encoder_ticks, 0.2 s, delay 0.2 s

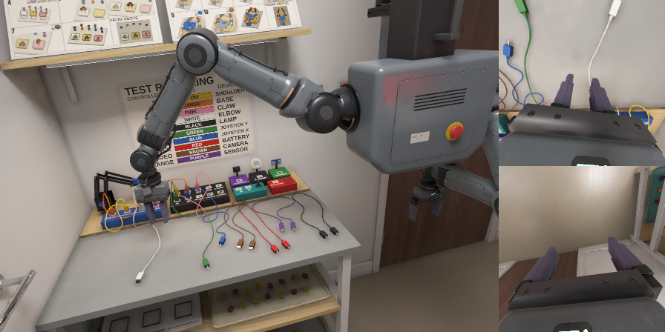R joints -46 -7 7 132 -10 -86 0, 175 -260 691, 0 0 -100, 0 100 0, 94. L joints -14 129 -63 95 -14 33 90, 166 739 909, -7 1 -100, 16 99 0, 33. Torso joints 453. Base. Camera -687 553 1431, 90 -13 -41, -19 -98 -10
1530,1973,2133,3547,1936,1072,2047,94,1892,3517,1330,3124,1889,2428,3067,33,453,0,0,2048

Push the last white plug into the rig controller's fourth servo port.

1530,1973,2133,3547,1936,1072,2047,94,1694,3479,1375,3041,1825,2422,2999,33,453,0,0,2048
